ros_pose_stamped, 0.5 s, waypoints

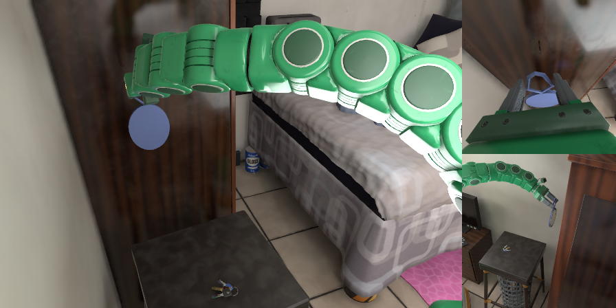R 903 -148 1196, 64 -60 -49, -68 -73 0, 58. Camera 361 502 1509, 36 -77 -52, -91 -41 -1
pose: {position: {x: 0.9033, y: -0.1484, z: 1.1961}, orientation: {x: 0.802, y: -0.316, z: 0.471, w: 0.187}}
gripper: {position: 0.0579}

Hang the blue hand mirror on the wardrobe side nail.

pose: {position: {x: 0.9396, y: -0.1820, z: 1.2001}, orientation: {x: 0.797, y: -0.318, z: 0.475, w: 0.193}}
gripper: {position: 0.0500}
